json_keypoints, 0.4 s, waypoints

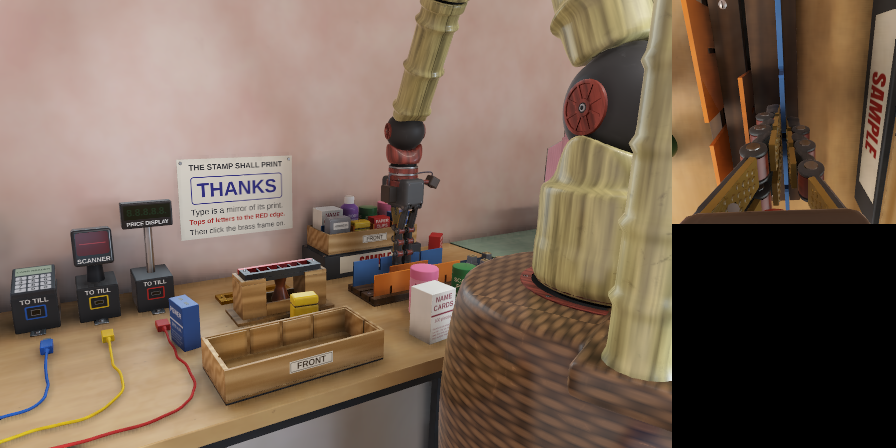R 512 -313 867, 1 -1 -100, 94 -34 1, 3. Camera -69 573 1179, 64 -74 -22, -75 -66 1
{"arm": {"points": [510.5, -312.4, 986.9, 500.8, -309.1, 866.8, 522.4, -316.9, 867.0]}}

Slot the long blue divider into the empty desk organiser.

{"arm": {"points": [506.7, -294.9, 1073.3, 497.9, -292.8, 953.2, 516.7, -299.7, 953.4]}}
